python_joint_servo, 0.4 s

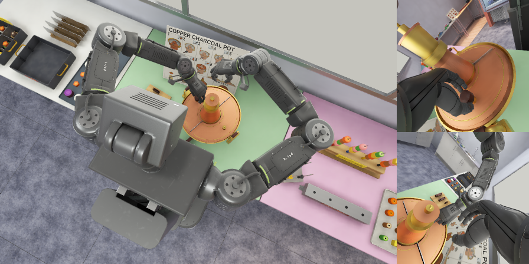R joints 78 37 -79 102 101 -61 -36, 468 -25 377, 3 3 -100, -9 100 3, 30, tips 13 18 105, 20 61 105, 6 60 105, -9 34 55, -18 33 50. L joints 85 32 -124 93 129 -34 -78, 427 61 192, 0 0 -100, 31 95 0, 31, tips 13 -17 105, 20 -61 105, 5 -61 105, -8 -33 53, -18 -33 47. Torso joints 902. Base. Camera 24 -140 1228, 24 12 -96, 43 -90 0
right.servo_j([1.356, 0.654, -1.386, 1.789, 1.767, -1.073, -0.630])
right.gripper.move(0.030)
right.move_thumb(0.013, 0.018, 0.105)
right.move_index(0.020, 0.061, 0.105)
right.move_middle(0.006, 0.060, 0.105)
right.move_ring(-0.009, 0.034, 0.055)
right.move_little(-0.018, 0.033, 0.050)
left.servo_j([1.490, 0.550, -2.162, 1.629, 2.252, -0.596, -1.354])
left.gripper.move(0.031)
left.move_thumb(0.013, -0.017, 0.105)
left.move_index(0.020, -0.061, 0.105)
left.move_middle(0.005, -0.061, 0.105)
left.move_ring(-0.008, -0.033, 0.053)
left.move_little(-0.018, -0.033, 0.047)
torso.move(0.902)
base.move(0.000, 0.000, 0.000)

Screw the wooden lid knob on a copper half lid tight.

right.servo_j([1.356, 0.654, -1.387, 1.790, 1.766, -1.073, -0.629])
right.move_thumb(0.013, 0.017, 0.105)
right.move_ring(-0.009, 0.034, 0.056)
left.servo_j([1.489, 0.553, -2.161, 1.630, 2.251, -0.594, -1.354])
left.gripper.move(0.025)
left.move_thumb(0.013, -0.021, 0.105)
left.move_index(0.020, -0.058, 0.105)
left.move_middle(0.006, -0.057, 0.105)
left.move_ring(-0.008, -0.034, 0.056)
left.move_little(-0.017, -0.033, 0.050)
